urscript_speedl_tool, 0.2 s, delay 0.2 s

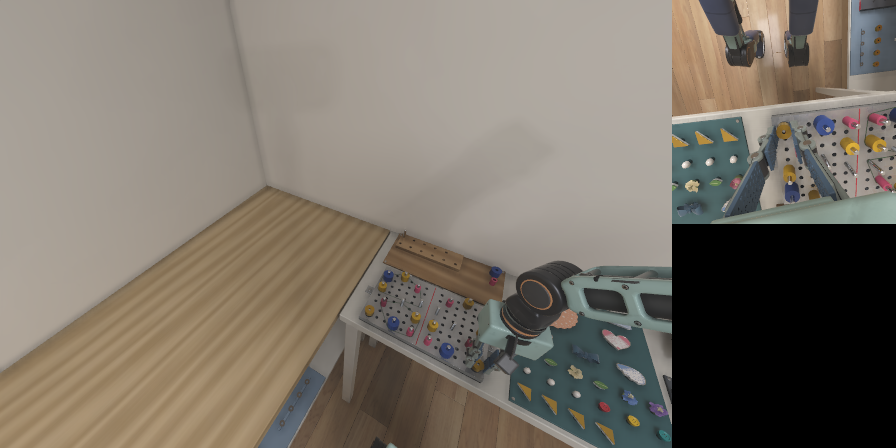R 316 605 227, -1 100 1, -93 -1 37, 23. Base. Camera 647, 0 66 75, 100 0 0

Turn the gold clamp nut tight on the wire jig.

speedl(in_tool([0.005, 0.002, 0.001, 0.03, 0.02, 2.01]), a=5)
rq_move(255)
set_base([0.000, 0.000, 0.00])
